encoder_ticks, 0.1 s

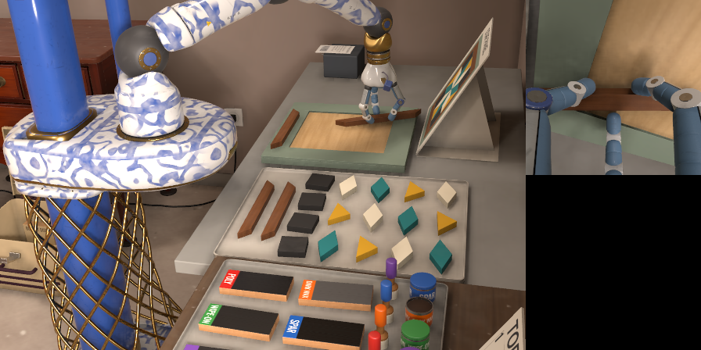R joints -43 68 5 56 -7 55 -123, 501 439 841, 3 1 -100, -99 14 -3, 45, tips 0 -30 146, 26 15 147, -26 16 147. Torso joints 587. Base. Camera 718 -1303 1594, -27 84 -46, 96 27 -7
1562,2818,2107,2686,1970,2673,644,45,0,-30,146,26,15,147,-26,16,147,587,0,0,2048

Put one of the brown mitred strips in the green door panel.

1562,2821,2108,2685,1969,2670,644,39,0,-25,146,23,14,147,-23,13,147,587,0,0,2048
